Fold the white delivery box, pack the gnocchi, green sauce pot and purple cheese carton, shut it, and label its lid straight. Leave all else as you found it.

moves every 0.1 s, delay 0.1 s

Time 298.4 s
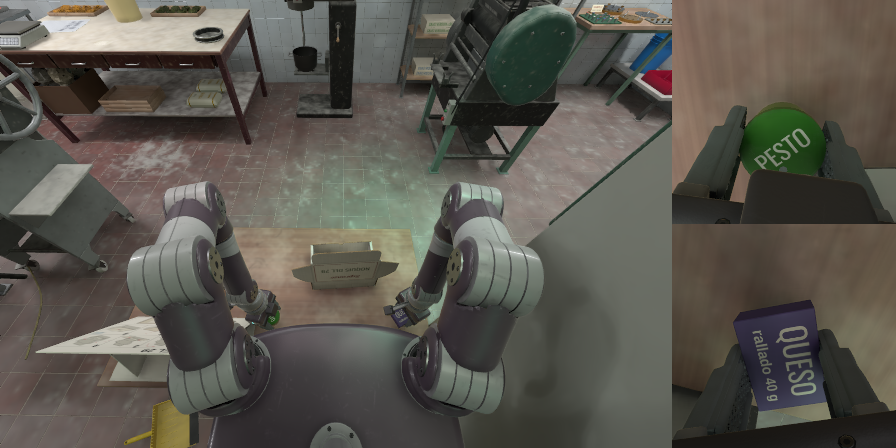C554 R559715309495600498453500588049e566590324 L451714308515599496478500402056e438590326 E500554

R500483502500499499500 L495468522502506506500
R500481504 L493474537503511509500
R501481506500499499500 L492485551503516510500
R501484507500498500500 L494493551502517507500
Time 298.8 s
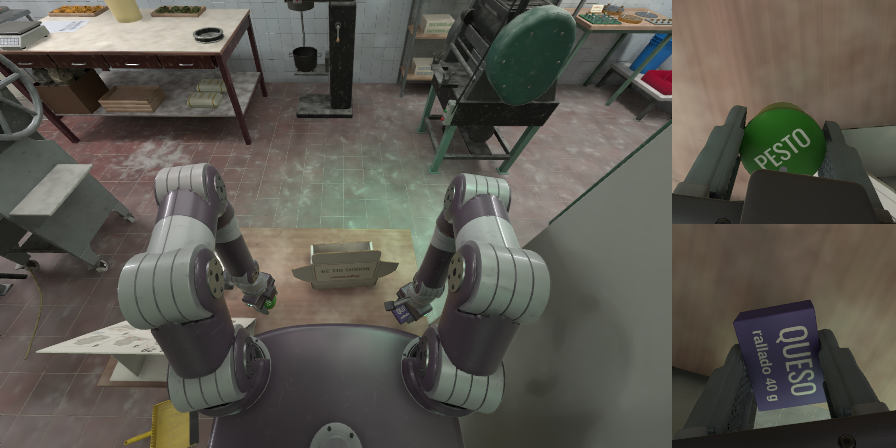C554 R559707312497600498452500588049e564581322 L448702324503600499463500407056e446575322 E500554

R501489505500498500500 L498496538501515503500
R501492504 L500498527501512501500
R500493503 L501499524501511500500
R500492503501499499500 L501499523500511500500
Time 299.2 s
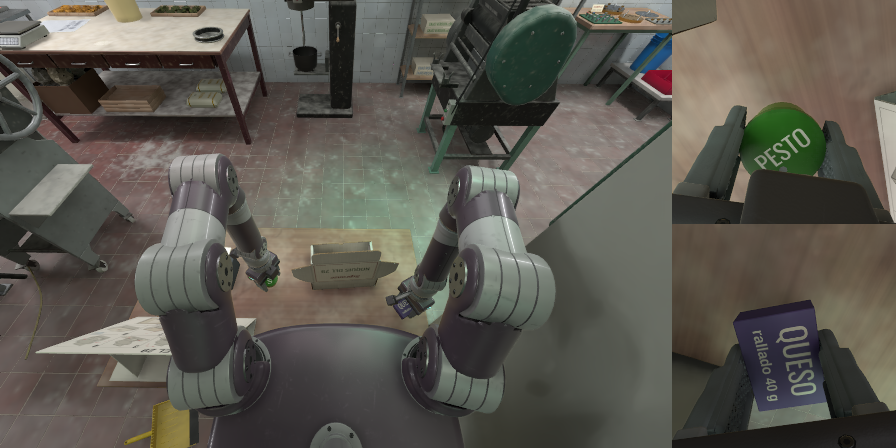C554 R559703313497600498450500587049e563577321 L447701337500600500447500415056e448574327 E500554

R501493503 L504499520500511500500
R501495503500499500500 L509499516501511500500
R502495503500498500500 L513498513501511500500
R502495503 L514498512500512499500
